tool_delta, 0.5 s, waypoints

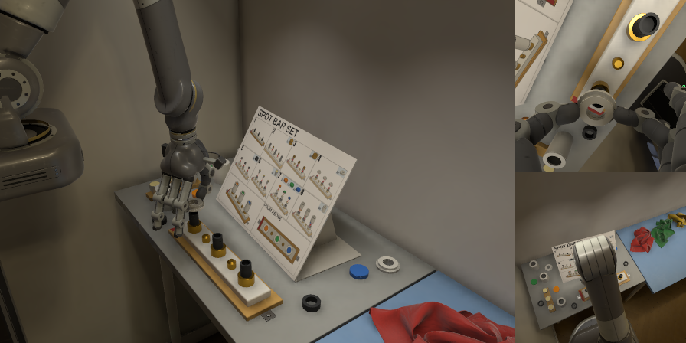R -168 557 942, 1 100 6, -49 6 -87, 41, tips 0 -38 159, 30 94 176, 0 27 159, -30 95 176. Camera 664, -1 45 90, 100 2 0

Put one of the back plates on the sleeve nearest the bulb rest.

R499502512500503500485t500507497i500500500m500493498r500500500
